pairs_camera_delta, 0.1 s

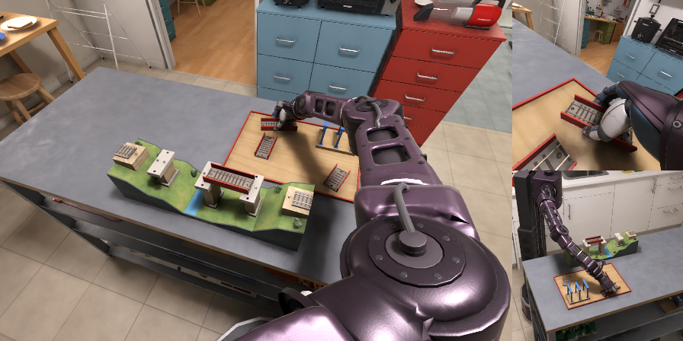R 68 -164 848, -42 55 72, 0 -80 60, 39, tips 13 13 105, 20 65 105, 6 65 105, -8 34 51, -18 33 46. Base. Head -37 53. Camera 599, 0 -61 -80

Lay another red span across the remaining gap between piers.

position x=+0 y=-2 z=-3 grip=-15 thumb thumb_x=+1 thumb_y=+19 thumb_z=-4 index index_x=-1 index_y=-10 index_z=-2 middle middle_x=+0 middle_y=-10 middle_z=-3 ring ring_x=+0 ring_y=+0 ring_z=-1 little little_x=+1 little_y=+0 little_z=-1 | base forward=+0 left=+0 turn_left=+0.0
